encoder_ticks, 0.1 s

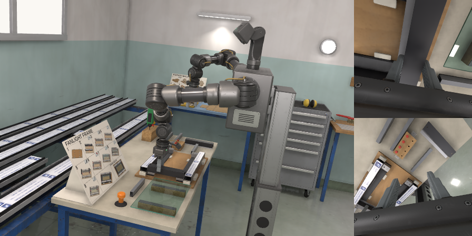R joints 126 67 -126 124 -80 10 3, 396 -444 1129, 0 1 -100, -64 -77 -1, 58. L joints 83 4 -124 94 -56 -9 -3, 443 71 878, 0 1 -100, 4 100 1, 38. Torso joints 875. Base. Camera 64 1695 1593, 19 -95 -25, -97 -22 11
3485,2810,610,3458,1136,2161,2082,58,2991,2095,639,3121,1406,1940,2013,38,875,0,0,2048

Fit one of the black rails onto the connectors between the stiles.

3483,2811,609,3458,1137,2160,2081,58,2982,2095,637,3112,1409,1936,2005,28,876,0,0,2048
